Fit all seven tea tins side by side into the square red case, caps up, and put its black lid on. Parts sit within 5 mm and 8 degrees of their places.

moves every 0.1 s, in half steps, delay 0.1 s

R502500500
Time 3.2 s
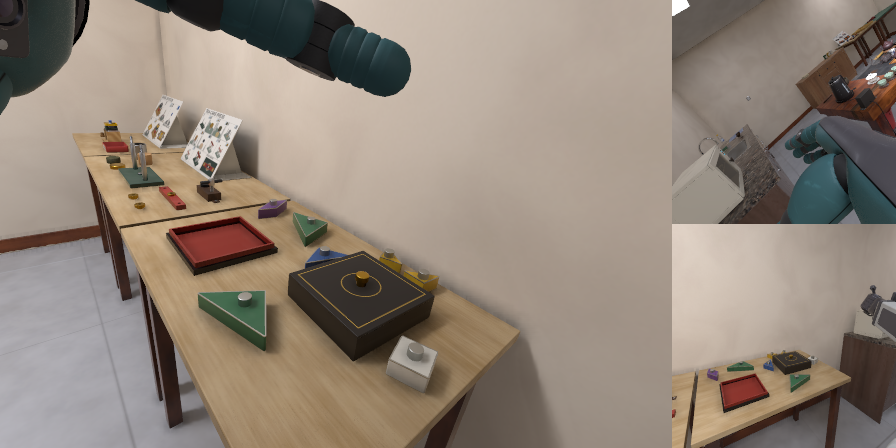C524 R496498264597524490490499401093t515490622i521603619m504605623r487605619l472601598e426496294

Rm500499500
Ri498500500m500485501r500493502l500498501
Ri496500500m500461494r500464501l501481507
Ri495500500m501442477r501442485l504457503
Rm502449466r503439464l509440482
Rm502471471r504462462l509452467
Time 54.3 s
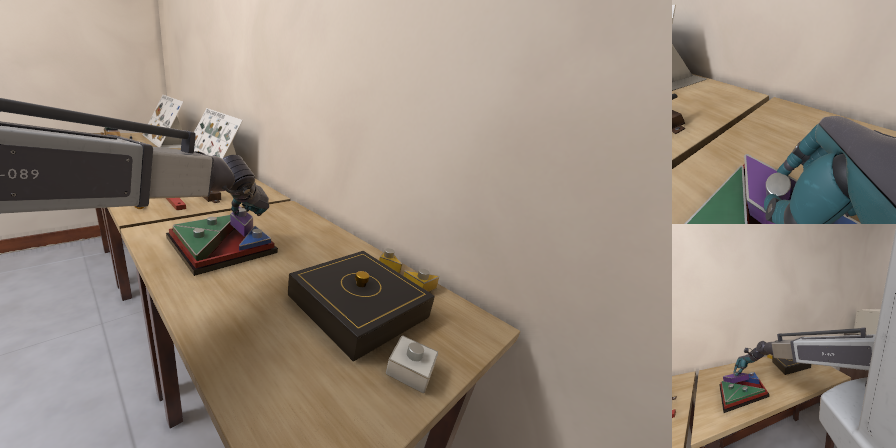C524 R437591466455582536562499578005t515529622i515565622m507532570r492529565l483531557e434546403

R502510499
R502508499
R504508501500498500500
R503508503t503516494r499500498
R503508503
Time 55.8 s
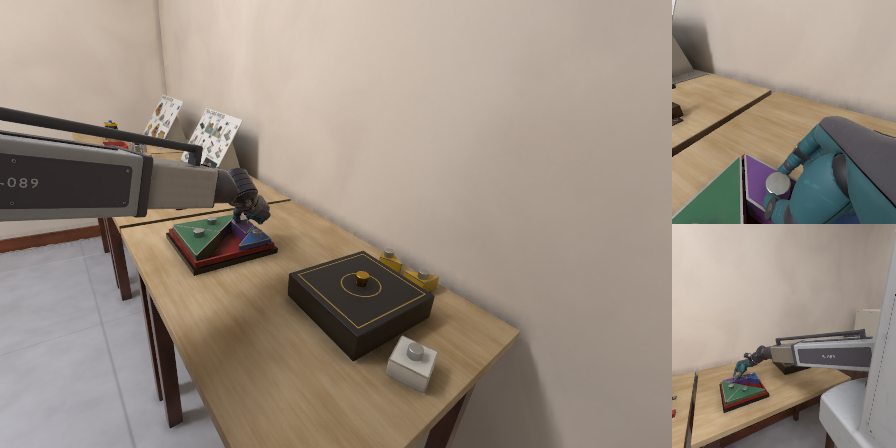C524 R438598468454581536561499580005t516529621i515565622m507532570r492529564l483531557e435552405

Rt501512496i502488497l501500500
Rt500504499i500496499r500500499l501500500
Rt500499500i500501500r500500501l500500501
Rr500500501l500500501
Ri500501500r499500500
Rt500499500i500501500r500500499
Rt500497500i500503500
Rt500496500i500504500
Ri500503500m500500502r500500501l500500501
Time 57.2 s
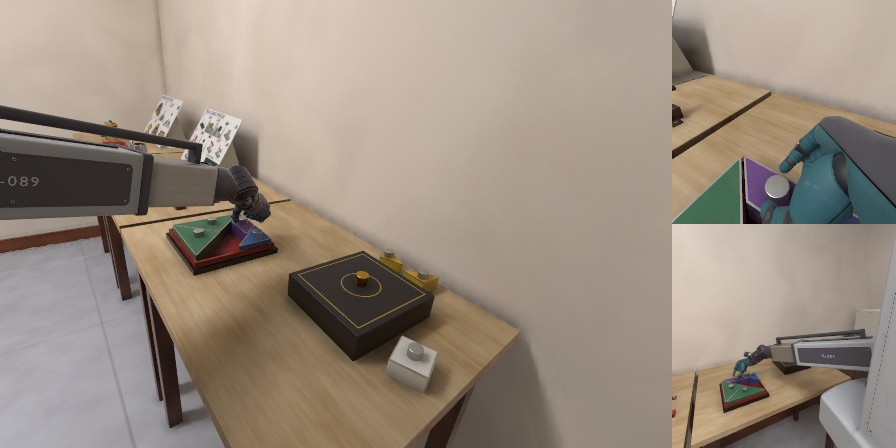C524 R438596468454581536561499579016t516522621i515572623m507533579r492530571l482530563e435551405

R555460484498510500500m500501503r499501503
R575468477498514500500m500501503r500501503l501501502
R591478472500516500500m500501503r500501503l501501502
R595486471500516500500m500501503l501501502
R598490470498518500500m500501502r500500502l500501502
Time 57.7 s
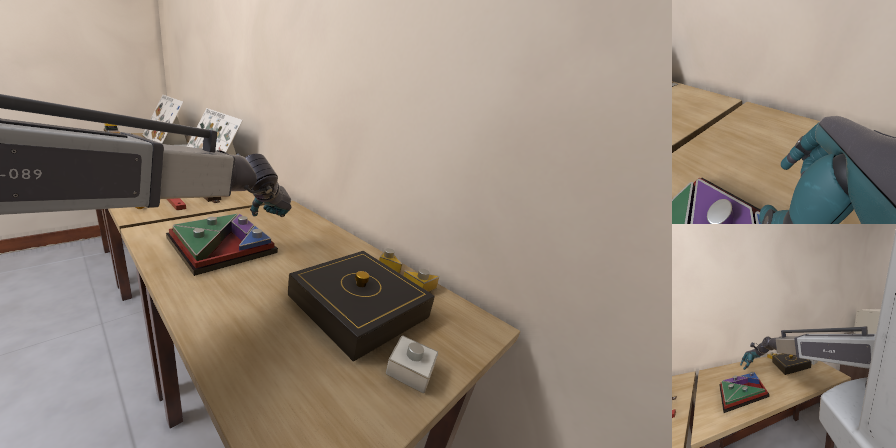C524 R457587462458582540569499572023t515518621i515577623m507535585r492531576l482532568e445544400

R598494470498518500500m500501502l500501502
R595496471500518500500
R595498471499518498500
R598498470499518498500
R598498470498518500500
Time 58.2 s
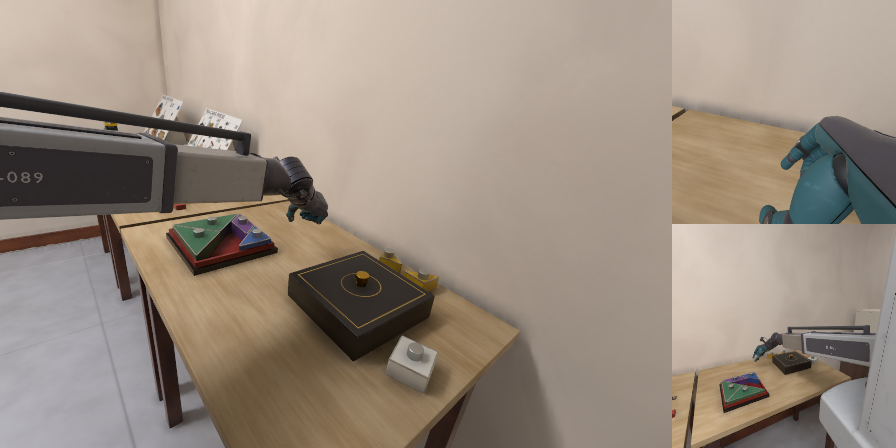C524 R483586455466582546580500560024t515518621i515577623m507536587r492531578l482532570e462542395

R595500471498520500500
R593500471499520498500
R596500469499518498500
R598502470500518500500
R597504472500518500500
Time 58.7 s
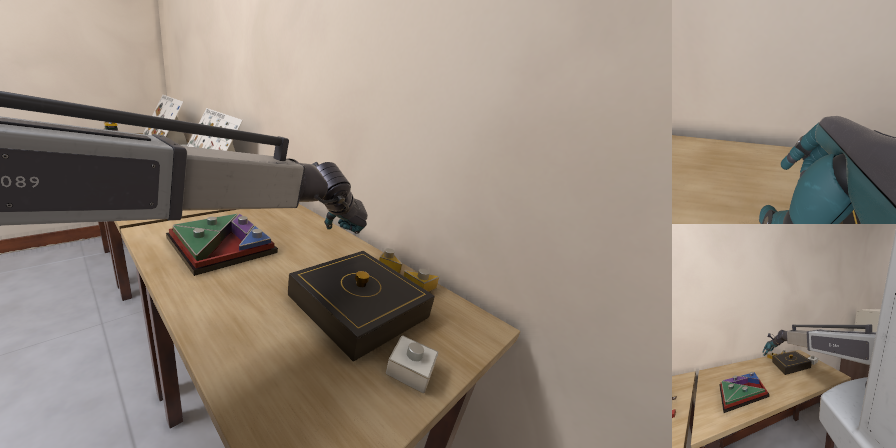C524 R508586447474583549589500546024t515518621i515577623m507536587r492531578l482532570e479542391

R597504472498518500500
R596504469498518500500
R591506470499518498500
R587510473499518498500
R569514479498514500500
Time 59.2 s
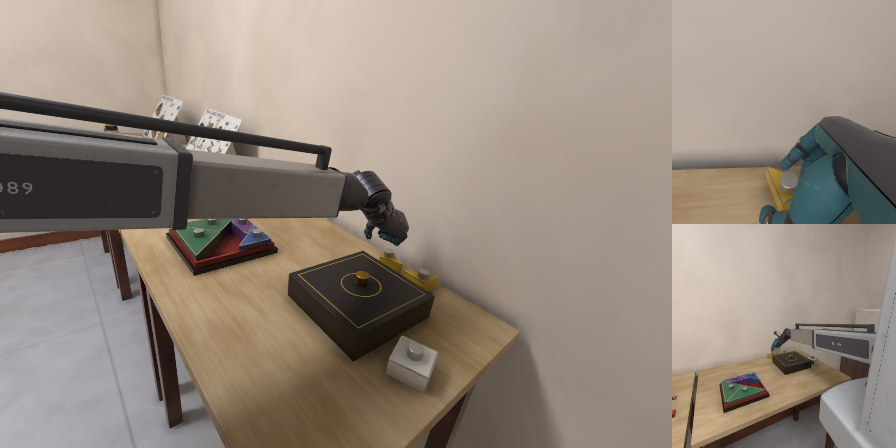C524 R534588440482583552595501531024t515518621i515577623m507536587r492531578l482532570e498543387

R547516484500510500500
R525512491
hold
hold
hold
hold
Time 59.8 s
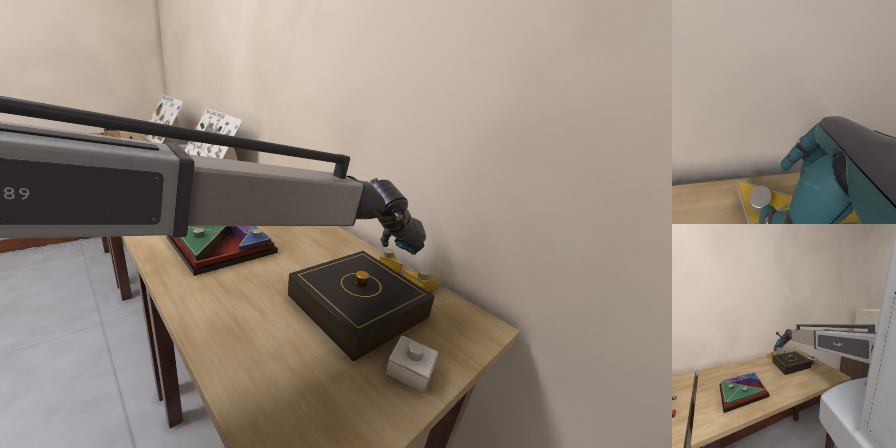C524 R545591436486584553597501524024t515518621i515577623m507536587r492531578l482532570e506545386

R498506510
R495514521
R494522523
R494526517
R496526509
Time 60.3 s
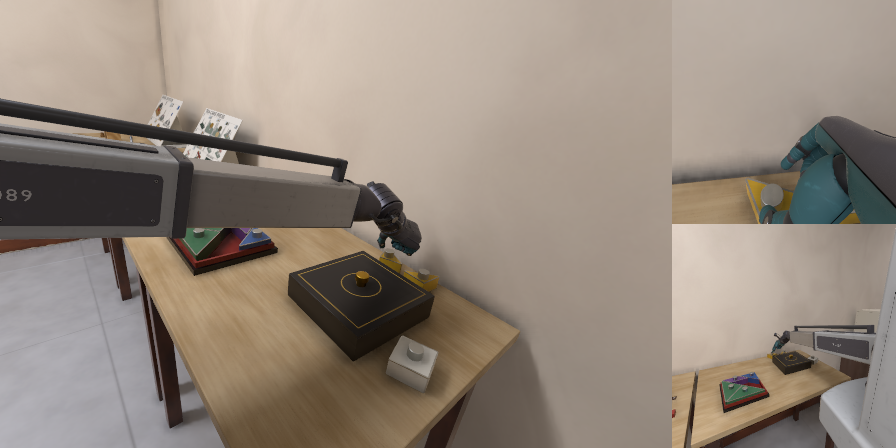C524 R544594440486584553597501524024t515518621i515577623m507536587r492531578l482532570e505548390

R500524502t500501500i500498500
R502518499t500500501i500499500
R502512499t501504500i501495500m500500499r500500499
Rt500501500i500499500m500501500r499500500
Ri500501500
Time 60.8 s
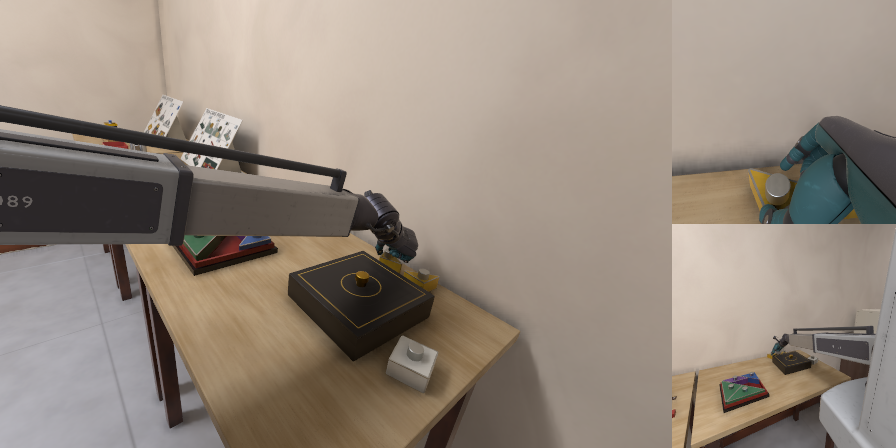C524 R544600441486584553597501524021t515520622i516574623m507536587r492531578l482532570e505553391

Rt500504499i500497500m500500499r500500499l501500500
Rt500501500i500501500m499500500r501500500l501500501
Rt500503500i500497500r501500500
Rt500503501m500500501r499500500l500500501
Rr499500500
Rt500504500i499498500
Rt500505500i500498500
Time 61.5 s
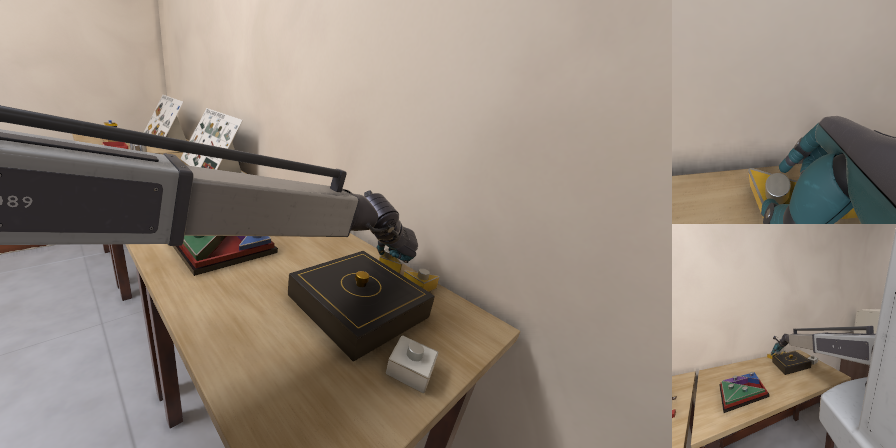C524 R543600441486584553597501524015t515524622i516572623m506536587r491532578l482532571e505553391

Ri500498500
Rt500504500
Rt500504500i500499500
Rt500504500i500499500
Rt500504500i500498500
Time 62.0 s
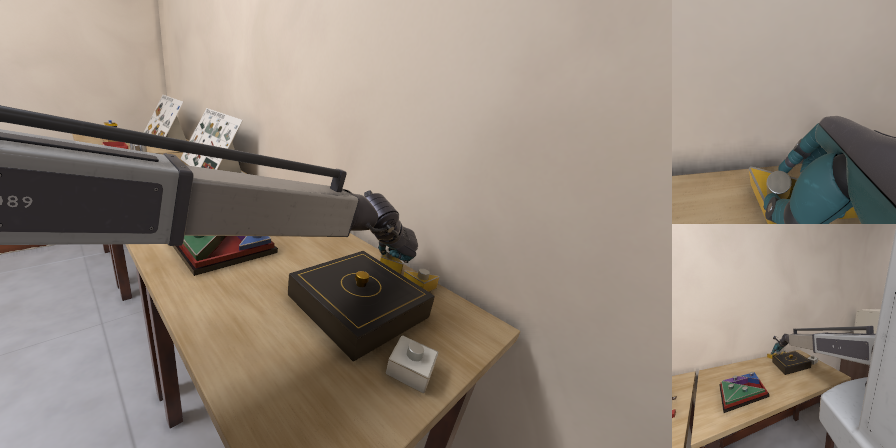C524 R543600441486584553597501524008t515530622i515570623m506536587r491532579l481532571e505553391

Rt500500499i500501500
Rt500505498i500497500m500500499r500499498l501500499
Rt501510497i501491499m500498496r500499496l502499497
Rt501513496i501487498l502499496
Rm500498496r500499496l502499496
Rt501513496i502486497m500498496r500499496l502499496
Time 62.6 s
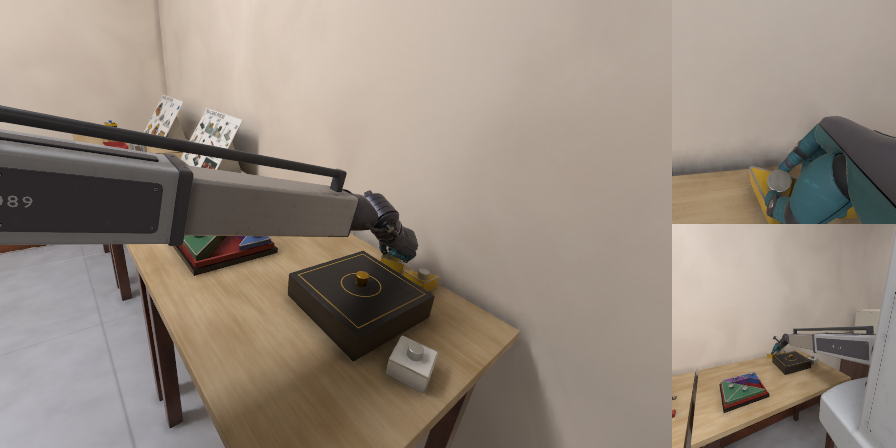C524 R544600441487584553597501524005t516533622i515570623m506535584r491531576l482531568e505553391

Rm500498496r500499496l501499496
Rm500499496r500499496l501500496
Ri501487498m500499496r500499496l501500497
R500496498m500499496r500499496l501500497
R500484498m500499496r500499496l501500497
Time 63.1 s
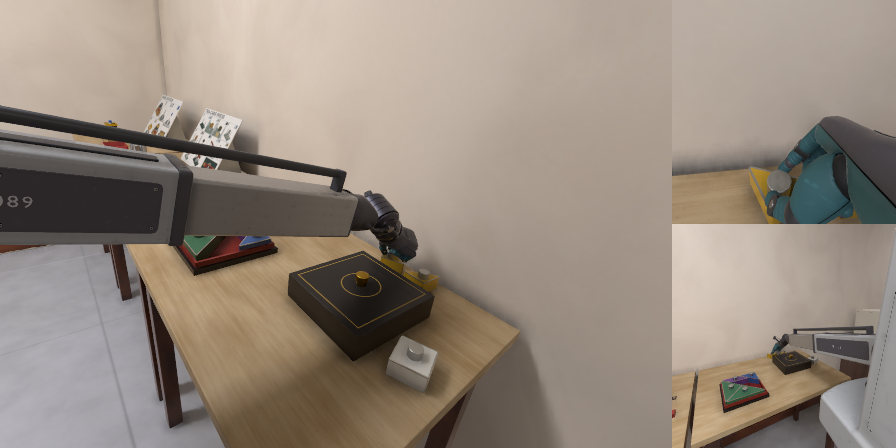C524 R543600441486584553597501524003t515533622i516569623m507533578r491529571l483530561e505553391

R496466499500502500500m500499496r500499496
R482442498500506500500t501512496m500500496r500500496
R466426494500510500500r500500496l500501499
R440426492500516500500
R418436491500524500500m500500497r500500497
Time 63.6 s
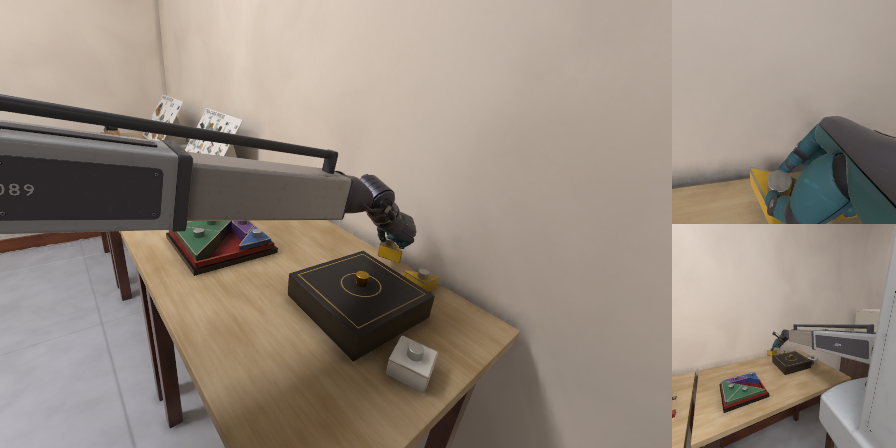C524 R540588441489584554598501519003t515533622i515569623m507532573r492528566l483530557e499543391

R404456489500528500500
R396472490500530502500
R392486489500532502500
R392496489500532500500
R390500488500532500500
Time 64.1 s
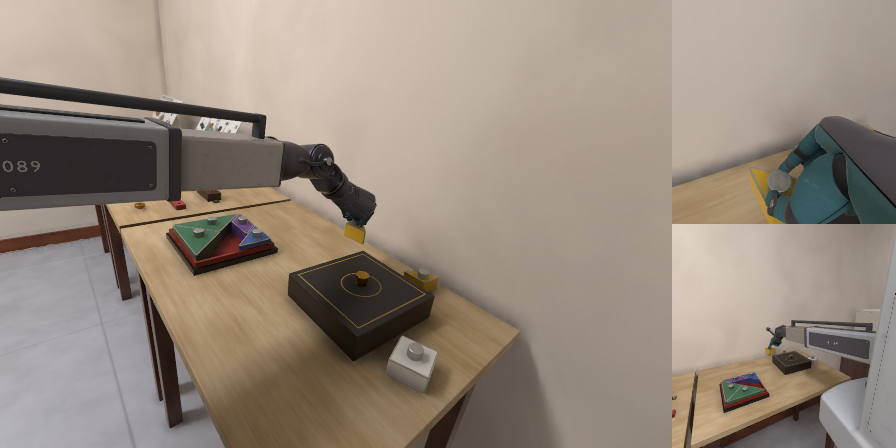C524 R514576438504584555600501492003t515533622i515569623m507532570r492528565l483531557e467533392

R392502489500532502500
R389502490500534502500
R391502491500532502500
R389504490500532502500
R389506490500532502500
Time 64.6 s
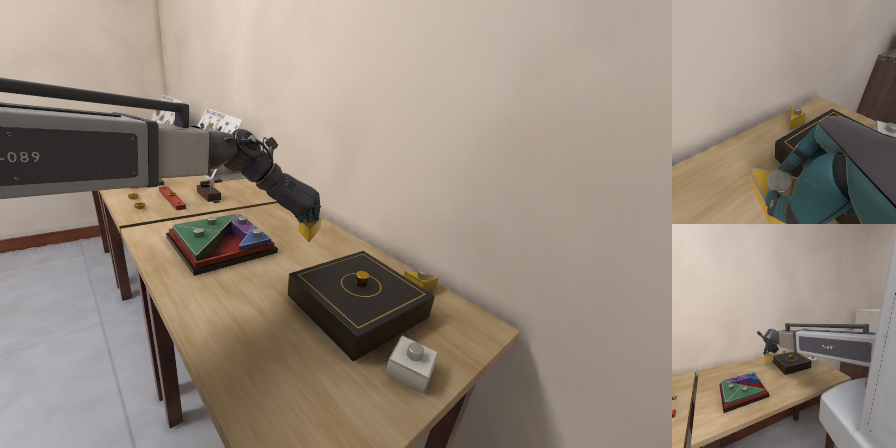C524 R487576435519583552594500465003t515533622i515569623m507532570r492528565l483531557e434533395

R391506491499532504500
R391506491497534503500
R391508491498532501500
R391510491500532502500
R395514492499532504500
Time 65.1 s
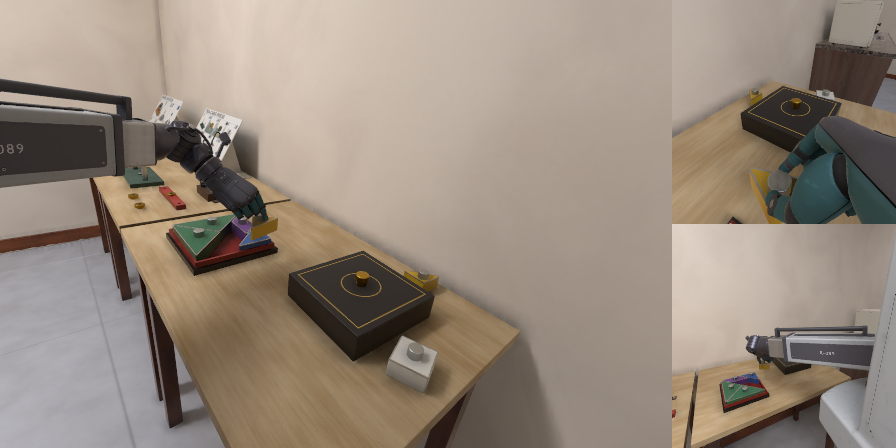C524 R453577432536583543576500435003t515533622i515569623m507532570r492528565l483531557e406533402

R401520493497530503500
R421526494497524503500
R448526496499516504500
R476518498500508502500
hold
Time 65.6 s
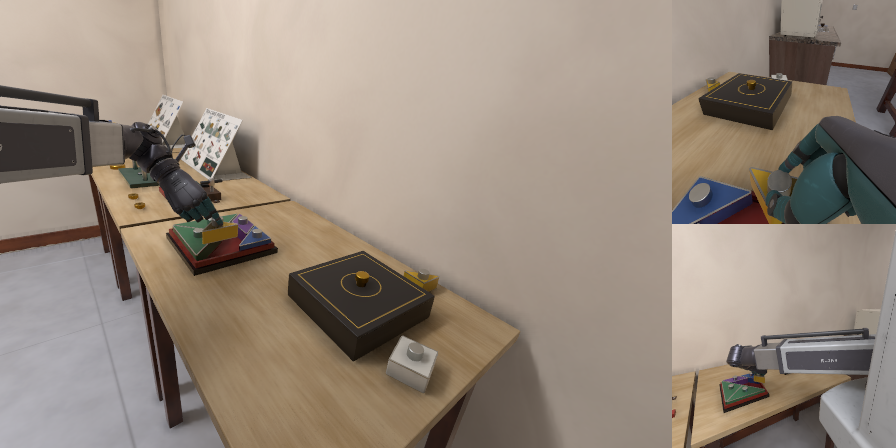C524 R430582429545583533558501419003t515533622i515569623m507532570r492528565l483531557e387537409

hold
hold
R502500499500500502500
R502504499
R502508499
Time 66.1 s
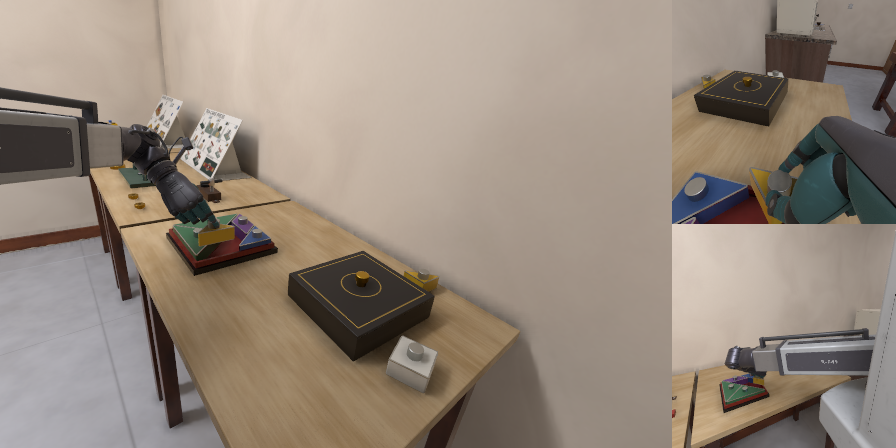C524 R429583429545583532557501418003t515533622i515569623m507532570r492528565l483531557e387538409

R502510499498498500500
R502510499
R502510499
R502508499500500498500
R502508499
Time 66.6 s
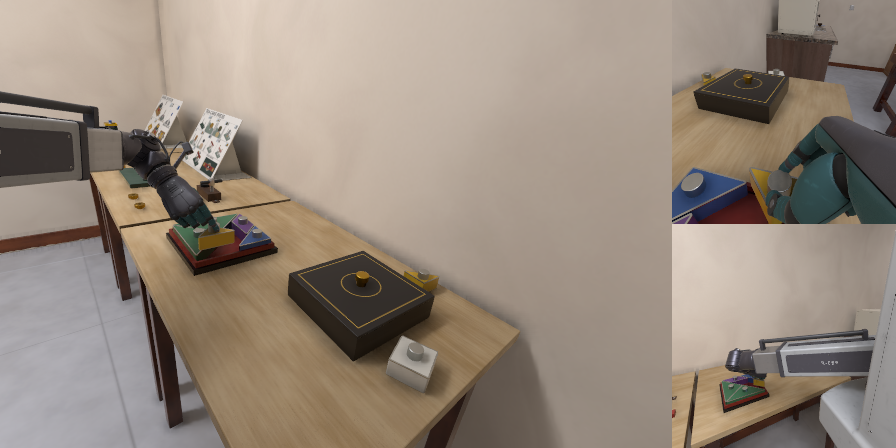C524 R429586429545584532558500419003t515533622i515569623m507532570r492528565l483531557e387540409

R502510499
R502512499
R502510499
R502508500
R502510500
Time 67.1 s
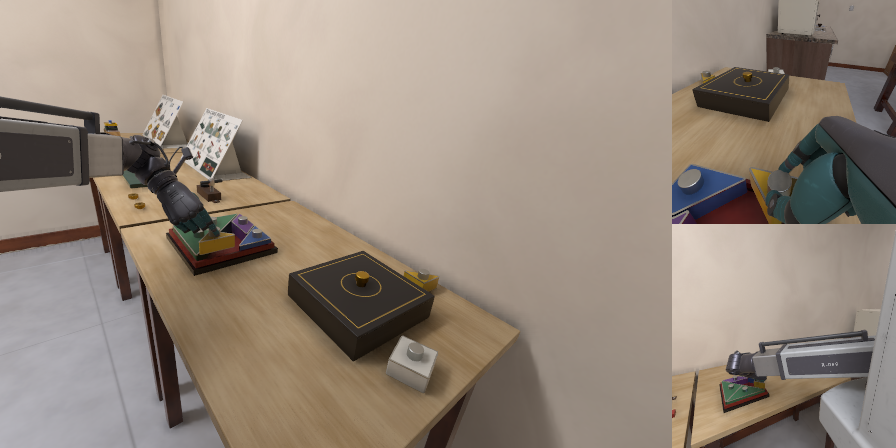C524 R429588429545583532558499419003t515533622i515569623m507532570r492528565l483531557e386543409

R502510499
R502510499
R502510499
R502510499
R502510499t500511496i502486497r500501498
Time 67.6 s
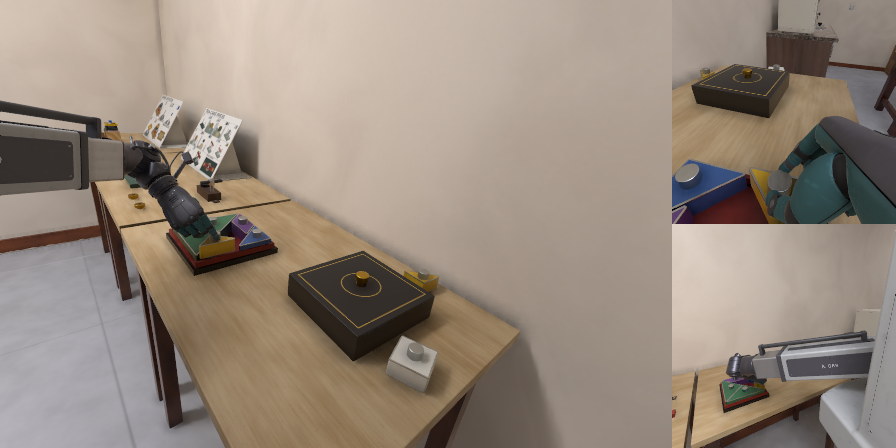C524 R429591429545583532558500419003t515533622i515569623m507532570r492528565l483531557e386545409

R502510499
R502508499
R501508496
R501508496t502512496
R501508496
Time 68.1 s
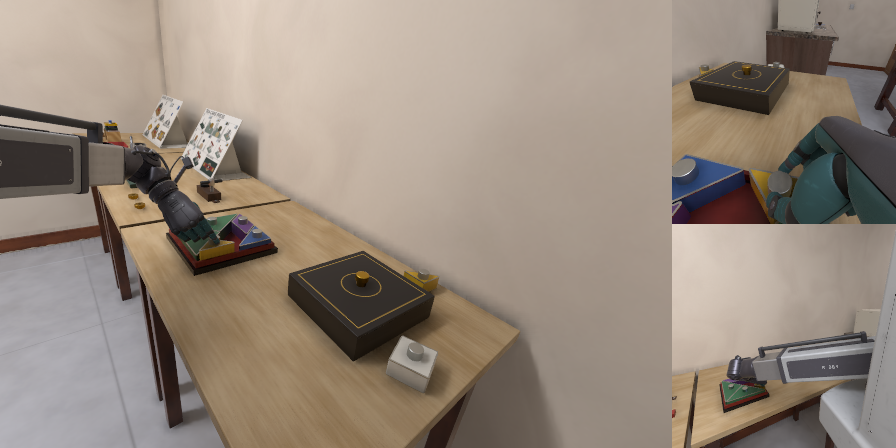C524 R429594428545583532558499419003t514532622i515568623m507532570r492529564l483531557e386548409

R501510496
R501510494
R503510497
R502508499
R502504499
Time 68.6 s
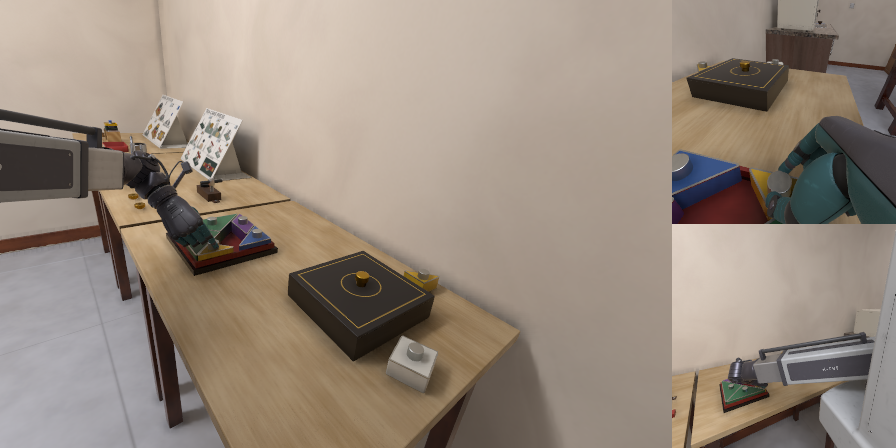C524 R429597428545583532558500419003t515532622i515568623m507532570r492529564l483531557e386550408

hold
hold
R502500500
hold
hold
R502500499
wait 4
Rt500509498i501491499
Rt500503500i500497500r500500499l501500500
Rt500499500i500501500r500500499l500500499
Rr499500500l500500501
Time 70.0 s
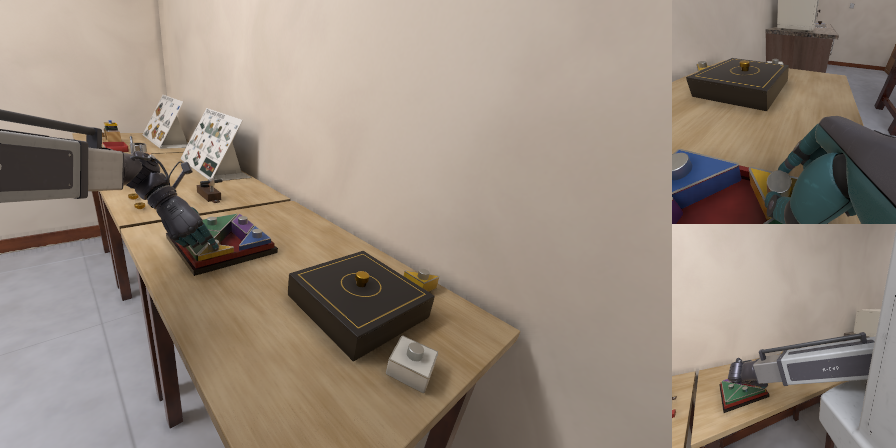C524 R429597427545583532558500419004t515532622i515569623m507532570r492529564l483531557e386550408

Ri500501500r499500500l500500501
Rt500499500r500500501
Rt500497500i500503500r501500500
Rt500495500i500503500
Ri500503500m500500503r500500502l500500502
Rt500494500i500502500m500501506r499501507l500501505
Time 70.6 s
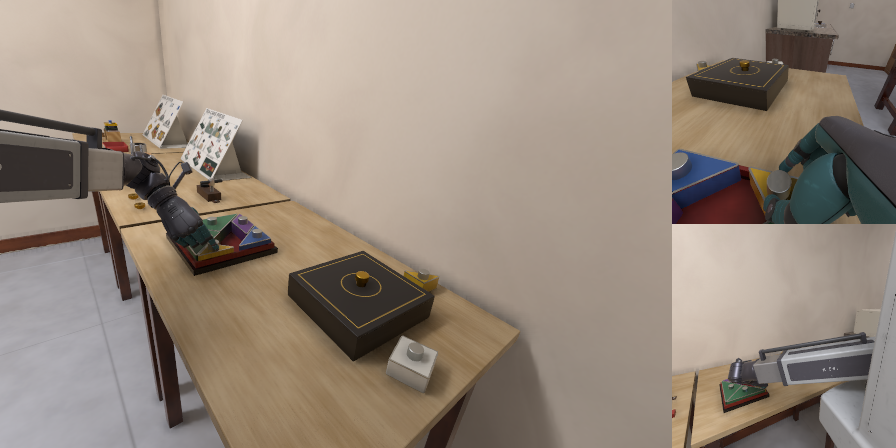C524 R429597427545583532558500419010t515528622i515572623m507532570r493529565l483531557e386550408

Rm500501506r499501506l500500506
Rm500503511l500501509
R504496501i500499500m500502507r500501506l500501508
R506484499500498500500
R515470497500496500500t500497500i500501500m499501503l500500504
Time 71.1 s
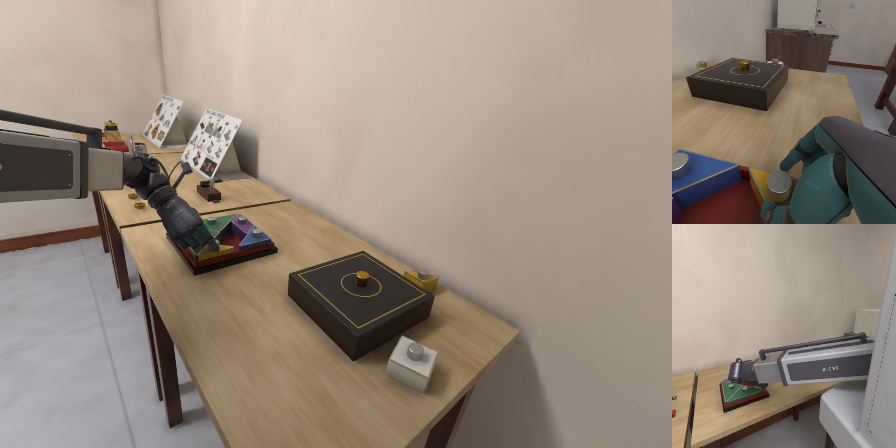C524 R429597428545583532558500419018t515522622i515574623m507534581r492530574l482531566e386550408

R541458493500492500500t500496500i500503500r499501502l500501502
R568454491500486500500m500501503l500501502
R593464489500478500500m500501503
R608480487500474500500m500501503
R610492485500476500500l500500501
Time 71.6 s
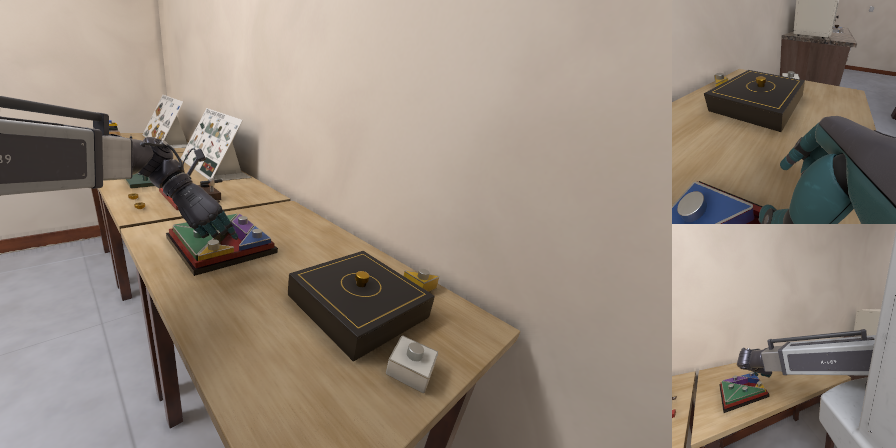C524 R443587426541584536567500426023t515518622i515577623m506535585r491532578l482533570e397541402

R610498485502476499500
R615500484502474499500
R613500484500474498500
R612500486500474498500
R614502486500474498500
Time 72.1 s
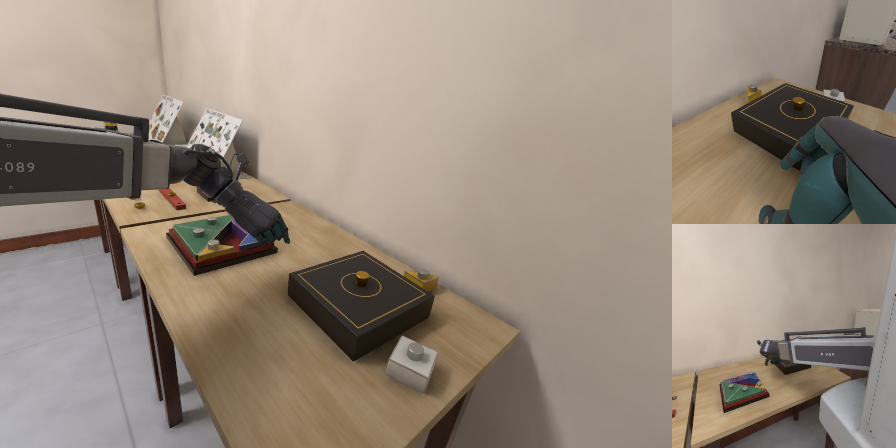C524 R472586423530584545583500444024t515518622i515577623m506536587r491532579l481532570e422540391

R614502486500474498500
R612500486502474499500
R613500484502474499500
R615500484500476498500
R614500486500476498500
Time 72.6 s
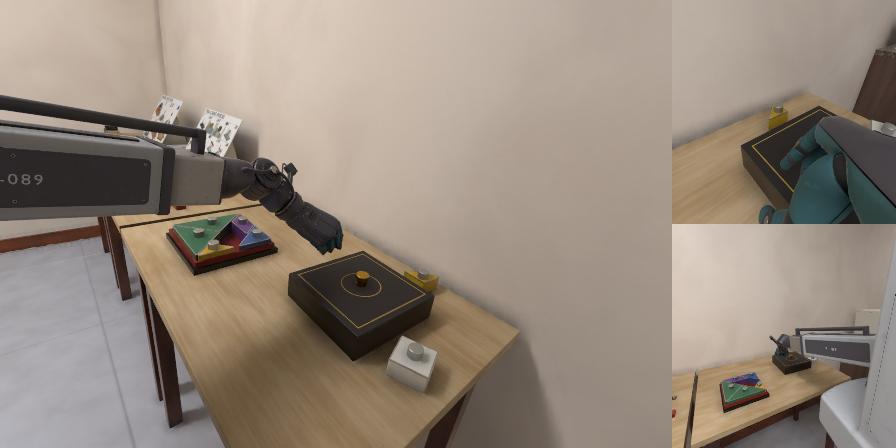C524 R503586419518584552594501467024t515518622i515577623m506536587r491532579l481532570e451541381

R614500486500474500500
R614500486500474500500
R617500485502476499500
R614502486502476499500
R614504486500474500500
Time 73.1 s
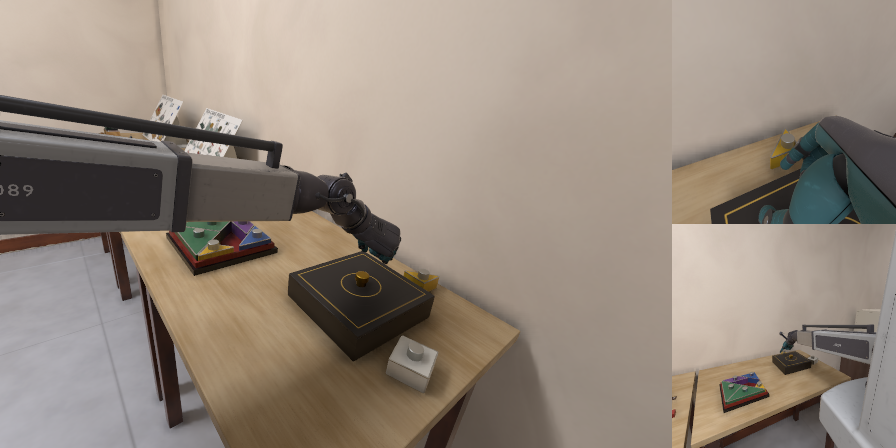C524 R533586416505584554600501490024t515518622i515577623m506536587r491532579l481532570e483541374

R610508487500474500500
R604512488500478498500
R582518491500482498500
R555520493502488500500
R528514496
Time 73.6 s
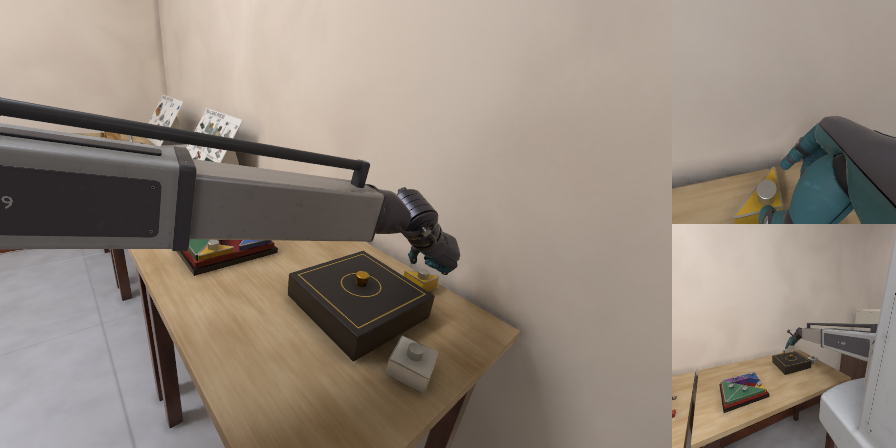C524 R558588413494584554599501511024t515518622i515577623m506536587r491532579l481532570e515544368

hold
R500500500500500498500
hold
R502500500500500500500
R501502502
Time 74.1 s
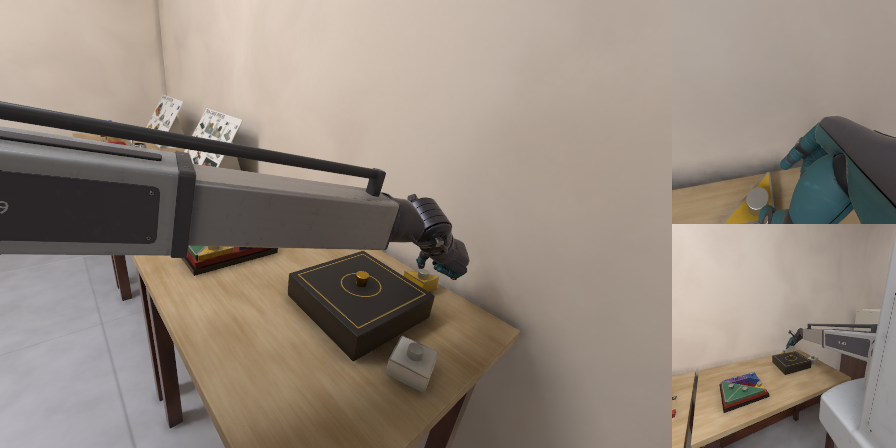C524 R563591413492584554599500515024t515518622i515577623m506536587r491532579l481532570e518546367

R495506511
R491512520
R490520524
R493524519
R498524510
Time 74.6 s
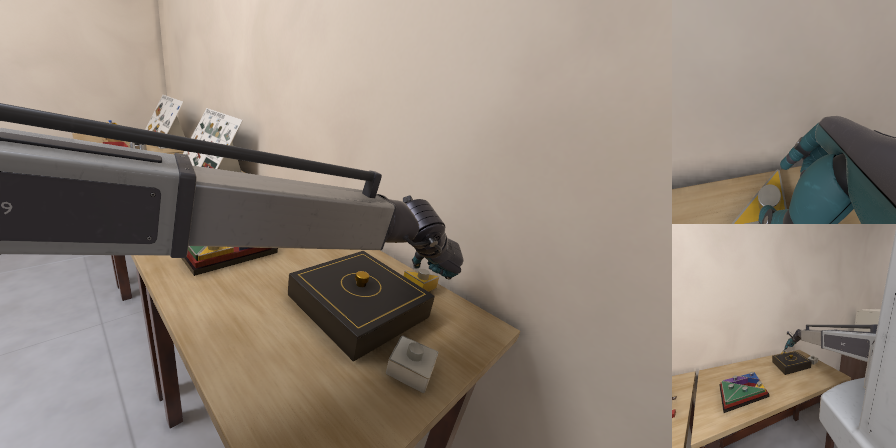C524 R561594417492584554599500515024t515518622i515577623m506536587r491532579l481532570e517548371

R499524504t500502500i500498500
R500520500t500503500
R500512500t501507499i501493500m500500498r501499497l501500499
Rt500502500i499498500m500501500r500500499l501500500
Rt500505499i500495500m500500499
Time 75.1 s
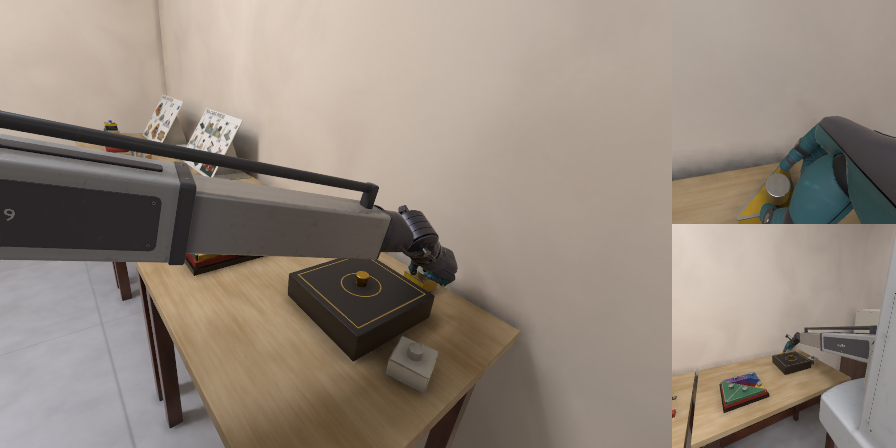C524 R561599418492584554599500515021t515520622i515575623m506536587r491532579l481532570e517553372

R500500498t499499500i499499500m500500501l500500501
Rt500503500i500495500
Rt500503501i500494500
Ri500494499
Rt500504500i501494499
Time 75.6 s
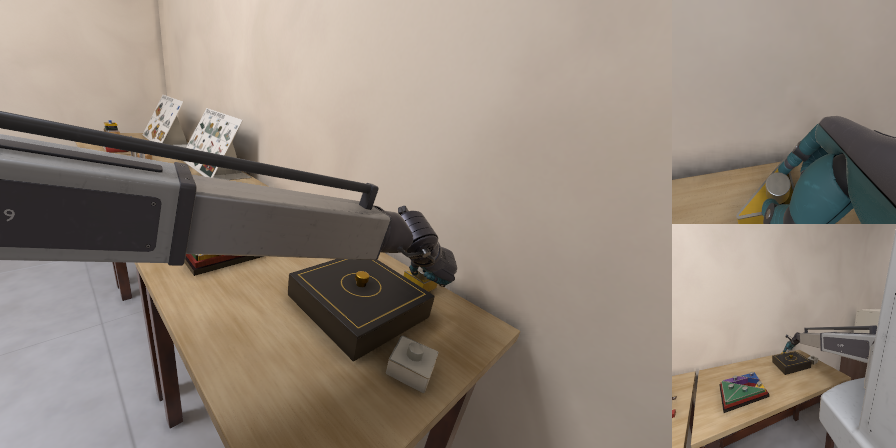C524 R561599418492584554599500515012t515525622i515568623m506536586r491532578l482532570e517553372

Rt500502500i500501500
Rt500506498i500497500m500500499
Rt501511497i501492499m500498496r501499496l501500497
Rt501513496i502486497l502499496
Rm500498496r500499496
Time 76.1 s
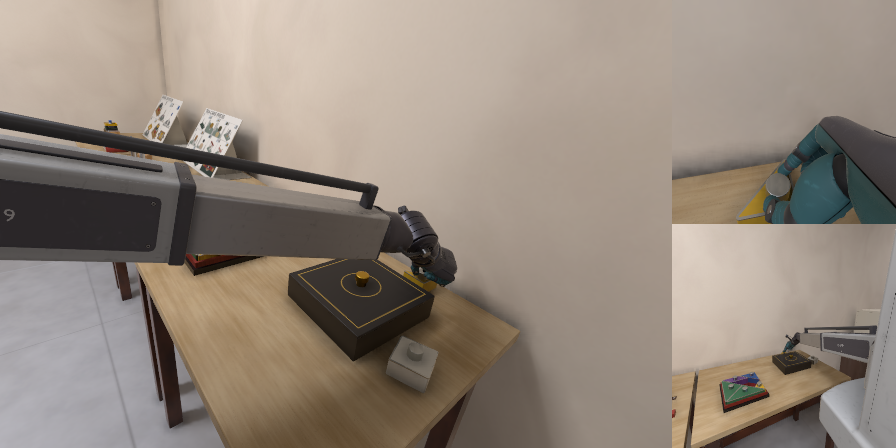C524 R561599418492584554599500515008t515528622i515566623m506536585r491531577l482532569e517553372

Rt501514496i502485497m500498496r500499496l502500496
Ri502486497m500498496r500499496l501500496
Rt502514496m500499496r500499496
R502496500m500499496r500499496l501499496
R500482500m501499496r500499496l501500496
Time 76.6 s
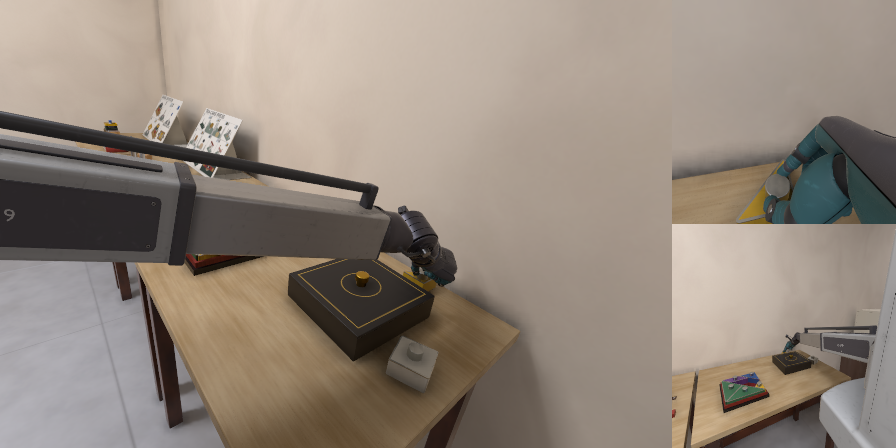C524 R561599418492584554599500515006t515528622i516564622m506533579r492530572l483531563e517553372

R496464501m501499496r500499496
R485442503500502500500t502515495m500499496r500499496l500500498
R470426507500506500500i502488497m500500496r500500496l500500498
R447424514500510500500
R427434520500512502500
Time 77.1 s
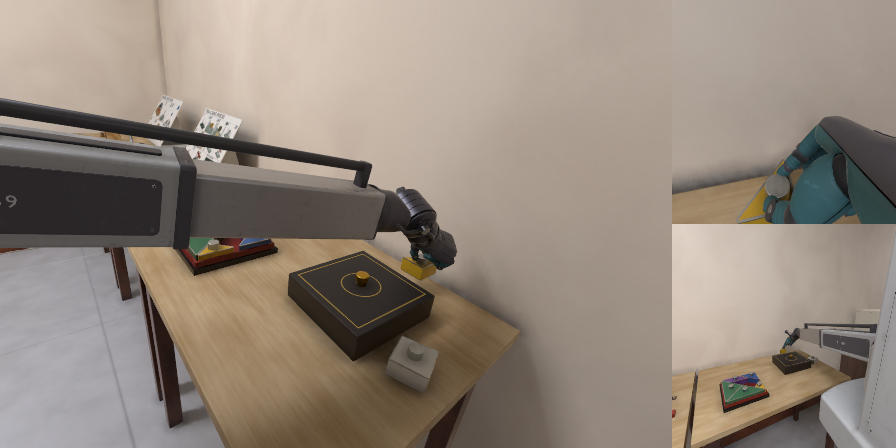C524 R557587419493584554599500513005t515528622i516564622m507532573r492528566l483531558e512543373

R412450524500514502500t502514496i502486497m500501498r500500497
R406464525500516500500
R401478528500516500500
R398488529500516500500
R397494529500518502500
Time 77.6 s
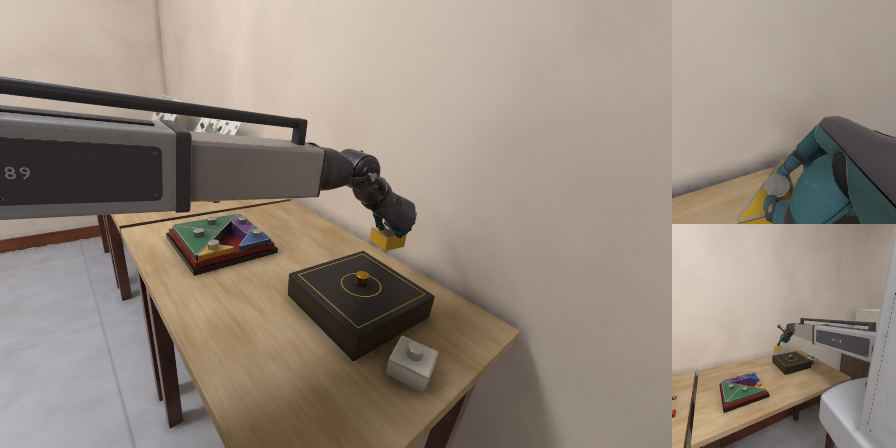C524 R534574426501584555600500498006t515528622i516564623m507533570r492529564l483531556e486531381

R398498529500518502500
R398500529500516500500
R398502529500516502500
R398502529500518502500
R399502527500518502500
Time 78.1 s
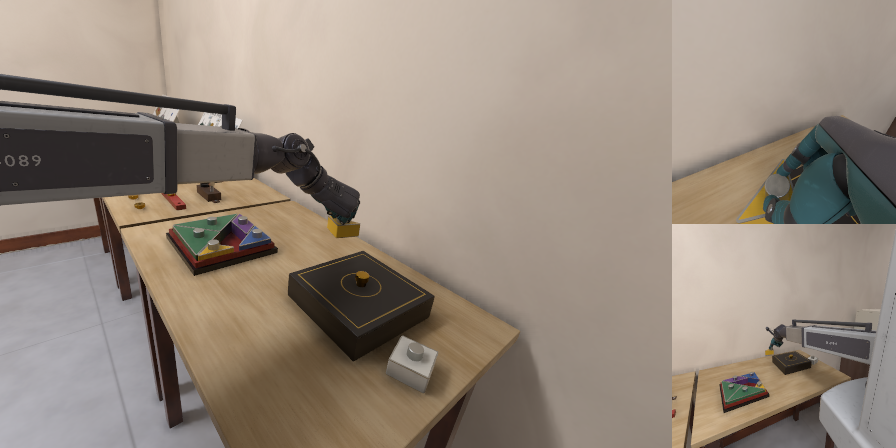C524 R505574434510584554598500481006t515528622i516564623m507533570r492529564l483531556e456530390

R399502527500516502500
R398502529500516502500
R398504529500516502500
R398506529500518502500
R400506530500518502500
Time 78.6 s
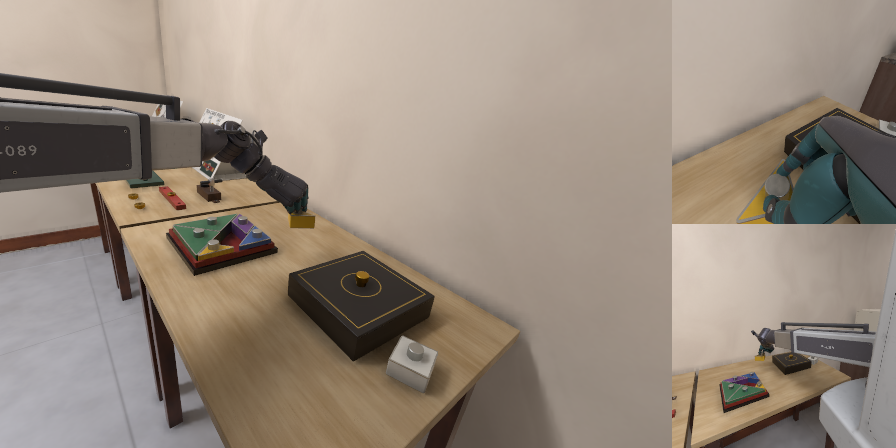C524 R477574442519584551594500465006t515528622i516564623m507533570r492529564l483531556e429531401

R398508531500516502500
R400512530499516504500
R398514529499518504500
R400518530500516502500
R409524528500514502500
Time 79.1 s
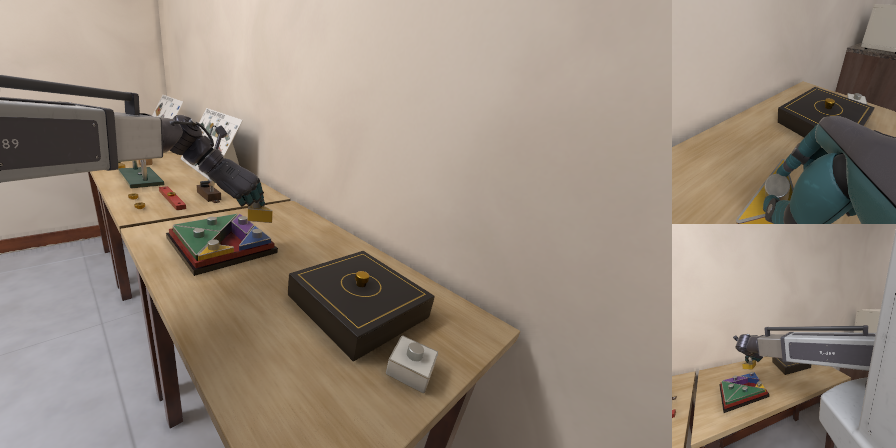C524 R452575449527583548587500451006t515528622i516564622m507533570r492529564l483531556e404532413

R435530522499512504500
R460530513499508504500
R482520506
hold
hold
